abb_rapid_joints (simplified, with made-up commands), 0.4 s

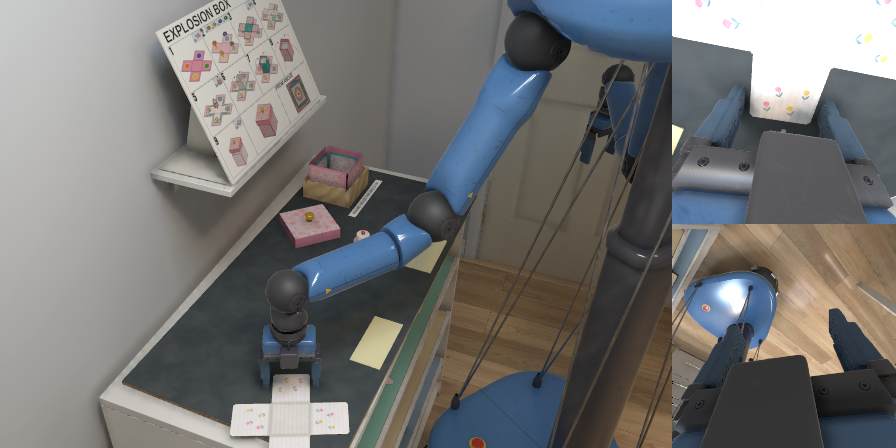R joints 36 -13 126 0 -112 -36, 289 -369 966, 0 0 -100, 0 -100 0, 94. L joints 89 27 62 0 -89 60, 84 731 891, 0 0 -100, 51 86 0, 83. Torso joints 800. Base. Camera -700 1139 1881, 69 -44 -58, -54 -84 1
T_ROB_R: MoveAbsJ [36.3,-13.4,125.8,0.0,-112.4,-36.3], v10, fine, tool0;
T_ROB_R: g_MoveTo 94.0;
T_ROB_L: MoveAbsJ [89.4,27.2,61.6,-0.2,-88.7,59.8], v10, fine, tool0;
T_ROB_L: g_MoveTo 83.0;
Set_torso [800.0];
Set_base [0.0,0.0,0.0];

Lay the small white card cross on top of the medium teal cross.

T_ROB_R: MoveAbsJ [36.1,-13.5,125.9,0.0,-112.4,-36.2], v10, fine, tool0;
T_ROB_L: MoveAbsJ [89.4,27.3,60.9,-0.2,-88.1,59.8], v10, fine, tool0;
T_ROB_L: g_MoveTo 80.1;
